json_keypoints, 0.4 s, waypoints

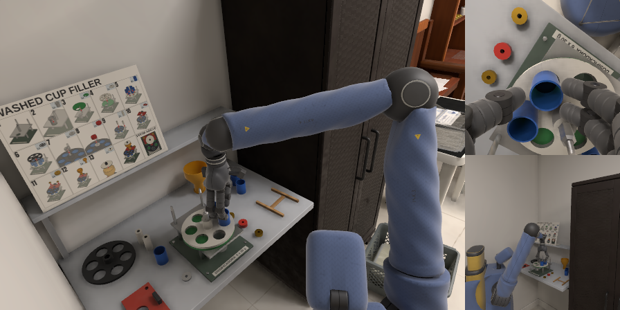R 515 130 156, 0 0 -100, -86 50 1, 38, tips 0 -30 177, 15 30 178, -15 31 178. Base. Camera -241 216 838, 83 -15 -54, -24 -97 -10
{"arm": {"points": [515.9, 129.7, 275.9, 540.6, 115.3, 155.8, 490.1, 144.6, 156.1], "thumb": [0.0, -30.5, 176.6], "index": [15.2, 29.6, 178.1], "middle": [-15.2, 31.1, 177.8]}, "base": [0.0, 0.0, 0.000]}

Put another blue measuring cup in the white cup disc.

{"arm": {"points": [575.8, 100.2, 288.4, 610.7, 97.9, 169.3, 548.6, 109.4, 167.7], "thumb": [0.0, -33.3, 176.5], "index": [15.2, 32.0, 178.0], "middle": [-15.2, 32.1, 177.8]}}
